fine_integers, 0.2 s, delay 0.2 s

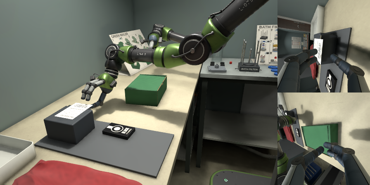R 601 -167 155, -2 64 -77, 3 -77 -64, 2, tips 0 -8 144, 12 8 145, -12 15 146. L 720 281 85, 21 91 -37, -1 -37 -93, 33, tips 0 26 146, 12 -24 146, -12 -24 146. Base. Camera 294 880 393, 32 -87 -37, -94 -33 -4
60060,-16653,15476,-24485,-494,151,211,0,-768,14375,1151,782,14535,-1152,1524,14577,72033,28077,8459,-19448,1523,-1964,3284,0,2575,14561,1152,-2431,14646,-1152,-2408,14635,0,0,0

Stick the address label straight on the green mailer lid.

60020,-16655,15468,-24472,-498,136,682,0,-1286,14592,1152,1101,14655,-1152,1134,14673,72020,28159,8566,-19452,1527,-1962,3337,0,2601,14567,1152,-2435,14659,-1152,-2443,14644,-1,-1,0
